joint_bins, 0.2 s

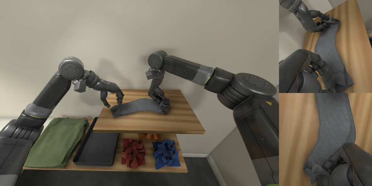R joints 101 21 -87 78 98 -105 -4, 456 -122 373, -33 -60 -73, 35 64 -68, 1, tips 14 35 125, 19 51 126, 4 50 125, -13 47 122, -28 49 110. L joints 68 39 -37 110 87 -93 -4, 424 128 393, 1 -2 -100, -42 91 -2, 36, tips 15 -21 124, 21 -73 125, 4 -72 126, -13 -73 121, -28 -75 109. Torso joints 395. Base. Head 0 35. Camera 81 0 704, 81 0 -58, 0 -100 0

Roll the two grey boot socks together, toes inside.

131 121 119 119 132 131 124 0 128 128 128 128 128 128 128 128 128 128 128 128 128 128 128 128 128 128 128 128 128 128 96 128 128 128 128 128 128 128 128 128 128 128 128 128 128 128 128 128 128 128 128 128
